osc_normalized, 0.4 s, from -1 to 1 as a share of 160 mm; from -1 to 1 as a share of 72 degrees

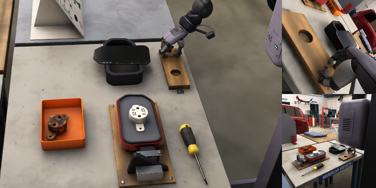R 287 -344 16, 5 2 -100, 98 21 6, 9, tips 15 24 90, 15 54 92, 6 37 62, -8 33 55. Base. Camera 665 871 969, -17 -73 -67, -98 18 6

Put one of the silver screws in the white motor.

[0.000, 0.000, 0.000, 0.000, 0.000, 0.000, 0.97, -0.001, 0.027, -0.002, 0.007, -0.042, 0.001, 0.000, 0.000, 0.000, 0.000, 0.000, 0.000, 0.000, 0.000, 0.000]
